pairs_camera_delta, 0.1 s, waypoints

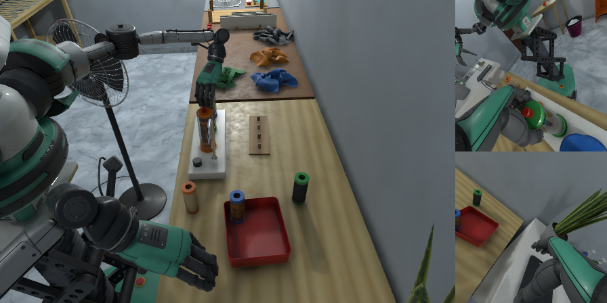R -87 200 538, 4 75 66, 100 -3 -3, 96, tips 15 -12 123, 21 106 124, 4 106 125, -13 107 122, -28 104 102. L -78 -196 1161, 4 75 66, 47 -59 65, 54, tips 15 -12 125, 21 -81 126, 4 -80 125, -13 -80 121, -27 -83 109. Base. Camera 806, -4 -75 -66

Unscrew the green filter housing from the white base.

R: position x=-1 y=-1 z=+0 thumb thumb_x=+0 thumb_y=+0 thumb_z=+0 | L: position x=-1 y=+0 z=+2 rotation rx=+0.4 ry=-1.2 rz=-0.7 grip=-19 thumb thumb_x=+6 thumb_y=-56 thumb_z=-23 index index_x=-1 index_y=+31 index_z=-8 middle middle_x=+0 middle_y=+16 middle_z=-5 ring ring_x=+0 ring_y=+3 ring_z=+0 little little_x=+0 little_y=+5 little_z=+0 | base forward=+0 left=+0 turn_left=+0.0
